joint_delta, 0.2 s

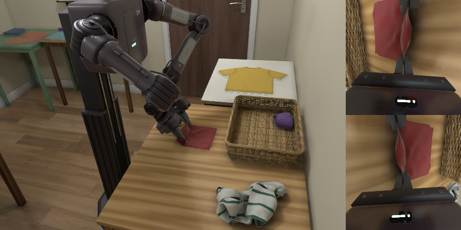R joints 63 14 -132 108 -27 -69 69, 293 -8 24, 52 14 -84, 85 -1 52, 3. L joints 64 35 -146 117 23 -63 22, 292 110 24, 51 -13 -85, -86 0 -51, 3. Torso joints 816. Base. Camera 621 -984 820, -29 79 -54, 95 30 -8

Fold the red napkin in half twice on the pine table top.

R498498498498502499501498 L500492491496516498497499 B500500500
